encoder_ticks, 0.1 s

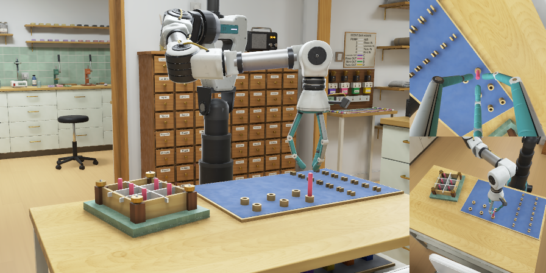R joints 68 32 -70 86 70 -95 126, 653 -182 872, 0 0 -100, 22 -98 0, 26, tips 0 -19 199, 17 9 199, -16 10 200. Torso joints 384. Base. Camera 1464 -1134 1145, -80 58 -16, 59 81 0
2818,2418,1252,3023,2841,968,3485,26,0,-19,199,17,9,199,-16,10,200,384,0,0,2048

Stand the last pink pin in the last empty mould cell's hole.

2814,2419,1252,3025,2839,971,3486,26,0,-18,199,17,9,199,-16,10,200,384,0,0,2048
